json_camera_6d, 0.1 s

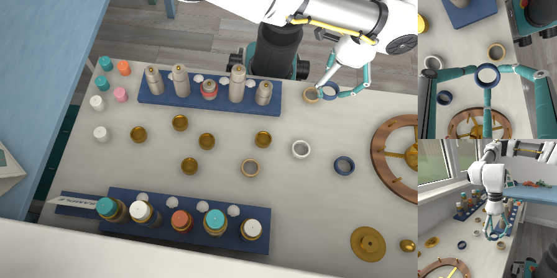R 318 -130 783, 3 39 92, 84 -51 19, 45, tips 0 -29 199, 25 14 199, -26 15 199. Base. Camera 779, -3 -38 -92
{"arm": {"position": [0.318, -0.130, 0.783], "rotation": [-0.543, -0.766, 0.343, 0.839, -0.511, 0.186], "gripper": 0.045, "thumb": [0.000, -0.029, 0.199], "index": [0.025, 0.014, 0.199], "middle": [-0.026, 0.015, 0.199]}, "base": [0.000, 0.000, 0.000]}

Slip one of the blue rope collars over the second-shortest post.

{"arm": {"position": [0.246, -0.147, 0.768], "rotation": [-0.480, -0.805, 0.349, 0.877, -0.452, 0.163], "gripper": 0.031, "thumb": [0.000, -0.017, 0.196], "index": [0.010, 0.006, 0.195], "middle": [-0.011, 0.005, 0.194]}, "base": [0.000, 0.000, 0.000]}
